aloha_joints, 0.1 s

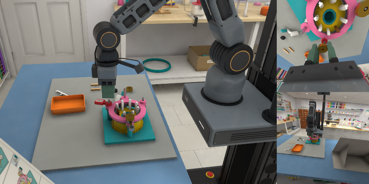R joints -8 22 105 0 53 -164, 495 60 130, 0 0 -100, 13 99 0, 27. Torso joints 510. Base. Camera 529 799 573, -15 -84 -52, -99 16 3
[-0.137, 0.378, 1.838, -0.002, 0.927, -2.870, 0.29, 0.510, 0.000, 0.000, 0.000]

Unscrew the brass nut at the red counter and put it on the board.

[-0.080, 0.367, 1.845, -0.002, 0.932, -2.605, 0.00, 0.510, 0.000, 0.000, 0.000]
